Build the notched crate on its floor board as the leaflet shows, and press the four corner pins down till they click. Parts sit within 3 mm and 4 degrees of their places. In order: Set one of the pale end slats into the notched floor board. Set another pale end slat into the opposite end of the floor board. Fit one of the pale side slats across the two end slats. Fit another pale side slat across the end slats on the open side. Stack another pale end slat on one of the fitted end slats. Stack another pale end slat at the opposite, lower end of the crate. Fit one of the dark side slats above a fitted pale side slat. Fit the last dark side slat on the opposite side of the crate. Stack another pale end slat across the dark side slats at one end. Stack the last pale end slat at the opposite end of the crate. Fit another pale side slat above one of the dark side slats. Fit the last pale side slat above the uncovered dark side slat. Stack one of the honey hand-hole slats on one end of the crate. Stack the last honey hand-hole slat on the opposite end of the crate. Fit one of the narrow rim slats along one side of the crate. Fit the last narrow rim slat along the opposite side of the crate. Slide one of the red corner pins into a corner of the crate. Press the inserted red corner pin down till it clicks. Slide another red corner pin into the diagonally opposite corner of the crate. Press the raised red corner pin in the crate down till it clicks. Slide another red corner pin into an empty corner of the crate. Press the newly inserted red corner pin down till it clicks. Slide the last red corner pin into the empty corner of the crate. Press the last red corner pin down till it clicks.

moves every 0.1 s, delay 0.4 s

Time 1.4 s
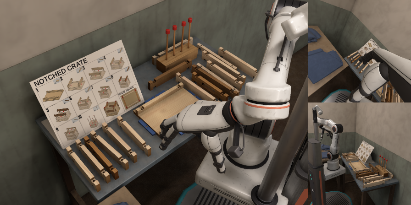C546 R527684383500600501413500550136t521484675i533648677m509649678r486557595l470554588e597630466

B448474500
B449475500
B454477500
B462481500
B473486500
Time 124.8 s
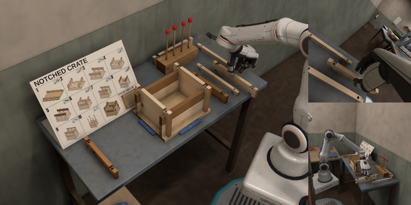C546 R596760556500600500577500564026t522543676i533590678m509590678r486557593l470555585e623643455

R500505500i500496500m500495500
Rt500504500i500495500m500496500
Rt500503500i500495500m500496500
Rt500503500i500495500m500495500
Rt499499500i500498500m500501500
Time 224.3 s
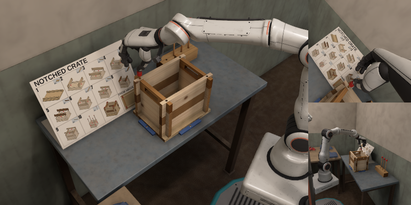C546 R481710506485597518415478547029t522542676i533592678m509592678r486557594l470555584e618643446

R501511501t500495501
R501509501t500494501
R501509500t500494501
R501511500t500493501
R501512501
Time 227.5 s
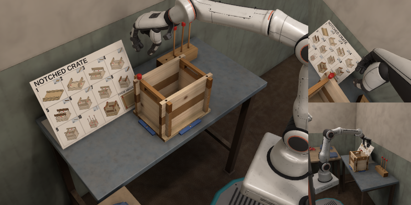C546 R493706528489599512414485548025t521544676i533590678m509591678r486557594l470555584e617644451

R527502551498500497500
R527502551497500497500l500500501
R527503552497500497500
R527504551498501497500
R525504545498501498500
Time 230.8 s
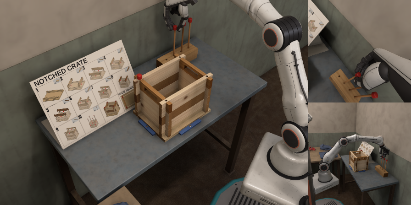C546 R525721589500600498413501550013t522548677i534582679m509582678r486557594l470555585e606660487

Rm500498499r500500496
Ri499496499m500497499r500500496l501501496
R501493499t501506498m500496499r500500496
R501482499t501507498i499495499r500501496l501501497
R501468499r500501496l500501497
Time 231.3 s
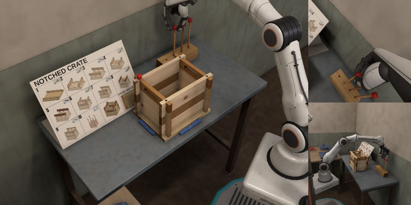C546 R524722589500600498413501550011t521549676i534582678m509582678r486557590l470556581e606660487

R501457498r500501496l500501497
R504453491500498500500r500501496l500501497
R509456476501495500500t501509498i499495498r499501497l500501497
R514460463501492500500m499496498r499501497
R516464455500491500500r499502498
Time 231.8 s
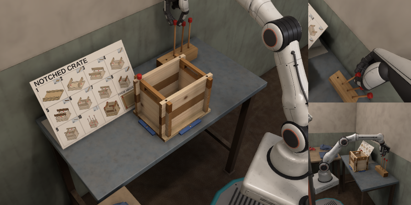C546 R525712589500600498413501550011t521549676i533581678m509581678r486558584l470558576e606660488

R517468453500491500500l500500499
R517471452500491501500m500496498r500502499
R518472450499491501500
R519473450499491500500
R519473450499491500500
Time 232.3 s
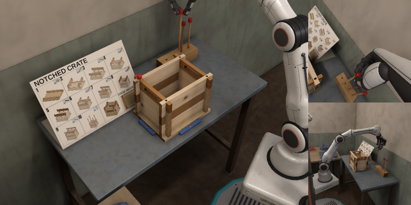C546 R530692575499600500409499541010t521550676i534582678m508581678r486559580l469559573e611653479

R518475449499491500500
R518477449499490500500
R519478449499490500500
R519479448499491500500
R519481447499491500500
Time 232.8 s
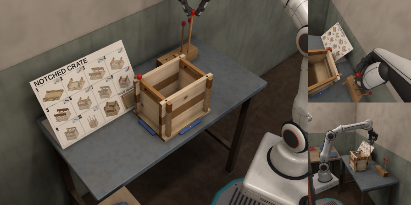C546 R540675547497600501403497524010t521550677i534582678m508581677r486561579l469559572e622644459

R518488450499491500500
R516497456498492500500
R512505468498494500500
R506512484
R501513495498498499500
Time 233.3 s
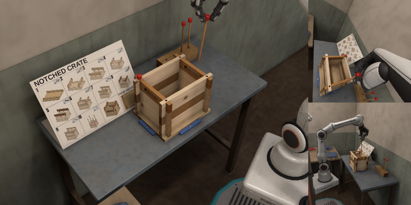C546 R549665522495600502401495509010t521550677i534582678m508581677r486561579l469559572e633642440

R500508500
hold
R501500500
hold
R501501500
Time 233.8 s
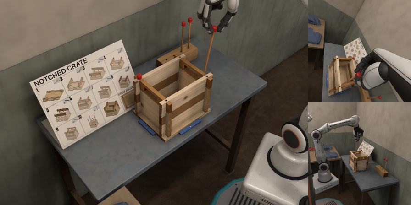C546 R554668507495600500400495499010t521550677i534582678m508581677r486561579l469559572e639643429

R503502500
R504503499
R504503499
R505503499
R505503499
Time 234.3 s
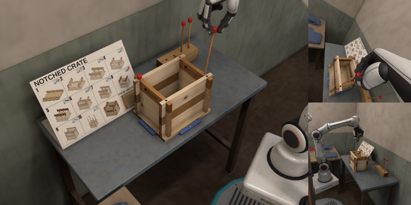C546 R554669508495600500400495499010t521550677i534582678m508581677r486561579l469559572e639643429

R503503499
R501502500t501510497i499494498m500497499
R500503501
R500504500
R500505500
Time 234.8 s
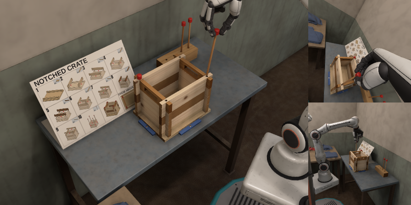C546 R557670507495600500400495499010t521550677i534582678m508581677r486561579l469559572e639643427

R500500500
hold
hold
hold
R501499500
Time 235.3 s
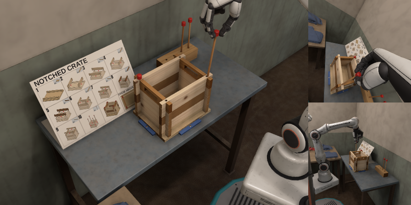C546 R556672507495600500400495499010t521550676i534581678m509581678r486561579l469559572e640643427

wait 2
R500498500
R500497500
R499497500
R497498501
R497500501
R499502501
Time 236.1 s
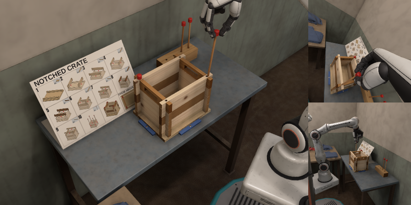C546 R556671507495600500400495499010t521550676i534582678m509581678r486561579l469559572e640643427

R501503500
R501504500
R500504500
R500505500
R500505500
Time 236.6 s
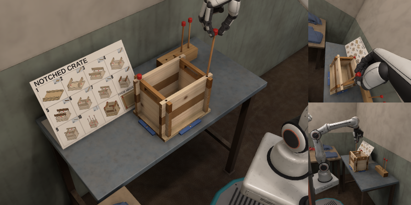C546 R555671507495600500400495499010t521550676i534582678m509581678r486561579l469559572e639643428

R500505500
R501505500
R501505500
R501504500
R500501500
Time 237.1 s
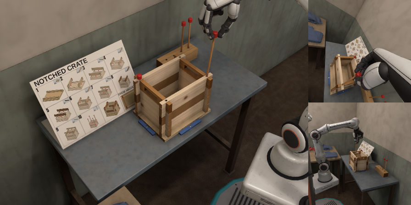C546 R555674507495600499400495499010t521550676i534582678m509581678r486561579l469559572e640643427

hold
hold
hold
hold
R501500501
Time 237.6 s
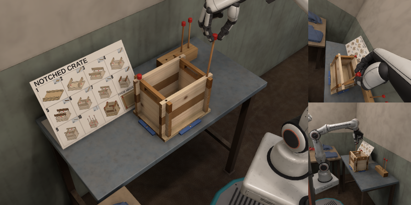C546 R556676507495600499400495499010t521550676i534582678m509581678r486561579l469559572e640643426

R501500502
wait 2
R500500500
hold
R500503500t503514496i498492498m500494498l501500501
R499509500t503518494i498489497m500492497
R499517501500500499500t503519494i498489496m500492496l501500500
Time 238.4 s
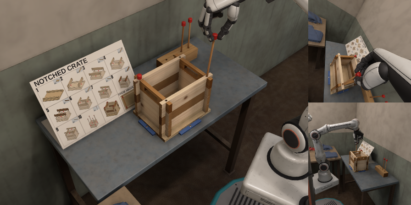C546 R556676508495600500400495499010t521550676i534582678m509581678r486561579l468559572e640643427

R498525501
R497530501500500499500
R497534501499500498500
R498535502
R499536502
R500534500
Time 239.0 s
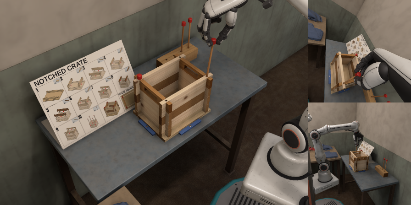C546 R555683508496600499400496499009t522551676i534581678m509580678r486561579l469559572e640643426

R500532500
R501528500
R501525500
R500520500
R500515500
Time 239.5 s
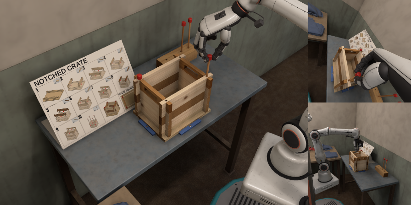C546 R554702508498600498400498499009t522551676i534581678m509580677r486561579l469559572e641643426

R501510500
R501506500
R500504500t501510497i498494498m500496498
R500502500t500501500i500499500m500499500
Rt500499500i500501500m500501500
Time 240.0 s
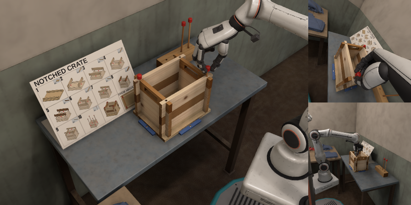C546 R554715508498600498400498499009t522551676i534581678m509580677r486561579l469559572e641643426

Rt500499500i500501500m500501500
Rt500498500i500502500m500502500
Rt500498500i500502500m500503500
Rt500492500i500509500m500510500r500499502l500499502
Rr500497509l501497508
Rt500495500i499506500r500499507l500498505
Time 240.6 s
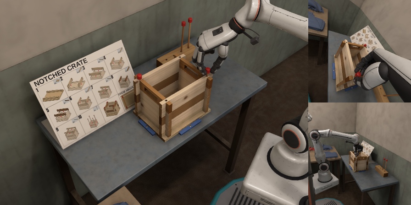C546 R554717508498600498400498499014t522548677i534584679m509582678r486561579l469559572e641643426

Rr500499504l501497505
Rr500500503l501498504
hold
R500496500r500500503
R501488500501500501500r500500503l501500502
R500480499502500504500
